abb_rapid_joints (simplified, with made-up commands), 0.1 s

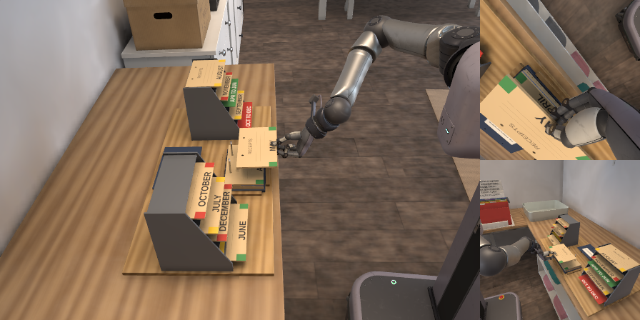R joints 77 62 71 126 16 56 90, 501 -140 862, 99 10 -13, -13 5 -99, 0, tips 13 32 104, 21 43 105, 6 44 104, -8 32 49. Torso joints 766. Base. Camera 433 758 1561, 15 -76 -64, -99 -14 -6
MoveAbsJ [76.6,61.6,71.4,125.9,16.2,55.6,89.8], v10, fine, tool0;
g_MoveTo 0.0;
Set_thumb [13.2,32.4,103.9];
Set_index [21.2,43.0,104.7];
Set_middle [6.2,44.2,104.3];
Set_ring [-7.9,31.8,48.8];
Set_torso [765.8];
Set_base [0.0,0.0,0.0];

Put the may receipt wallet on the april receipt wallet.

MoveAbsJ [77.8,58.1,72.0,119.4,19.5,52.1,88.5], v300, fine, tool0;
g_MoveTo 0.2;
Set_thumb [16.8,53.4,93.9];
Set_index [17.9,34.1,100.8];
Set_middle [4.6,35.4,99.7];
Set_base [0.2,0.0,0.0];
